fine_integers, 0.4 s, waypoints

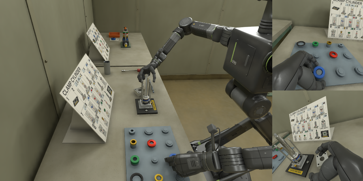R 511 -185 83, 0 85 -53, 100 0 0, 60, tips 15 9 124, 24 84 125, 6 84 125, -10 40 66, -22 39 59. L 473 340 17, 13 -66 -74, -98 -19 0, 33, tips 15 -14 124, 15 -79 126, 6 -43 75, -10 -40 66, -21 -39 59. Base. Camera 678 780 614, -8 -85 -53, -100 8 2
51106,-18517,8326,-16092,-16100,-8912,5961,1502,933,12440,2377,8406,12543,643,8382,12510,-961,4028,6581,-2161,3869,5943,47282,33998,1737,19871,-16298,7611,3254,1528,-1380,12422,1485,-7940,12554,632,-4328,7458,-967,-3978,6613,-2117,-3928,5947,0,0,0

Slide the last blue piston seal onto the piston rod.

51097,-18512,8329,-16091,-16089,-8906,5960,1508,854,12439,2379,8333,12543,645,8308,12508,-966,4109,6531,-2144,3871,5948,47276,34009,1714,19872,-16286,7606,2294,1536,-2065,12426,1486,-7215,12557,551,-4328,7416,-970,-3971,6607,-2063,-3934,6008,-1,-2,-1
